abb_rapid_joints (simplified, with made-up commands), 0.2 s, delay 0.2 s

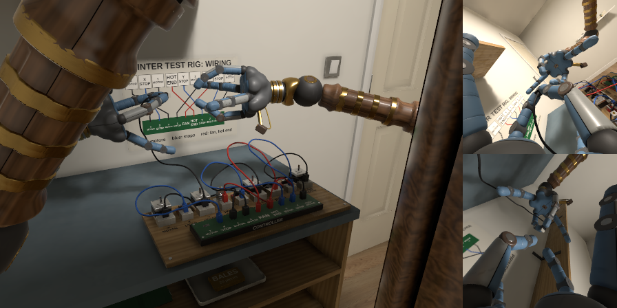R joints 73 38 -107 116 104 -26 -64, 598 62 282, 34 94 -1, 1 1 100, 23, tips 0 -21 178, 144 0 160, 0 21 179, -143 0 160. L joints 73 38 -86 86 142 -79 -4, 615 165 278, 1 -97 25, -100 -1 0, 5, tips 0 12 178, 139 0 161, -1 -13 178, -143 0 159. Torso joints 485. Base. Camera -176 386 451, 82 -44 -37, -47 -88 1
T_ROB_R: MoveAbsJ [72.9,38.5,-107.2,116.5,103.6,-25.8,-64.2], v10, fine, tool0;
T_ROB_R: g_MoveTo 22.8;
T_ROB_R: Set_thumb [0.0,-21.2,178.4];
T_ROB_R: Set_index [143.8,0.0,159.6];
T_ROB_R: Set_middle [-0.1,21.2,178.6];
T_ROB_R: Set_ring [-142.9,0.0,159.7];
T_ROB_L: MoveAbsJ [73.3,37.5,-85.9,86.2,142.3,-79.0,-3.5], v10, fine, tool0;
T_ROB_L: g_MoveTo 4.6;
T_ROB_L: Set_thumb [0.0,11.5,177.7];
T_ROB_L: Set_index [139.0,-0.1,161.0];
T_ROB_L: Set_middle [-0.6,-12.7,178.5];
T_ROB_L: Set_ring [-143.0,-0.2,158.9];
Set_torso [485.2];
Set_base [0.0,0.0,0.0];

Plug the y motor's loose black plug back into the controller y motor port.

T_ROB_R: MoveAbsJ [88.5,39.6,-108.8,117.1,115.3,-39.0,-74.2], v400, fine, tool0;
T_ROB_R: g_MoveTo 23.2;
T_ROB_R: Set_thumb [0.0,-20.8,178.5];
T_ROB_R: Set_index [146.5,0.0,156.8];
T_ROB_R: Set_middle [-0.3,20.8,178.7];
T_ROB_R: Set_ring [-145.6,0.0,157.7];
T_ROB_L: MoveAbsJ [80.0,44.0,-87.1,104.6,121.4,-74.6,15.7], v400, fine, tool0;
T_ROB_L: g_MoveTo 0.0;
T_ROB_L: Set_thumb [0.0,-18.4,154.7];
T_ROB_L: Set_index [139.4,-0.1,160.6];
T_ROB_L: Set_middle [-0.3,32.6,138.0];
T_ROB_L: Set_ring [-142.5,-0.2,159.4];
Set_base [0.1,-0.1,0.0];
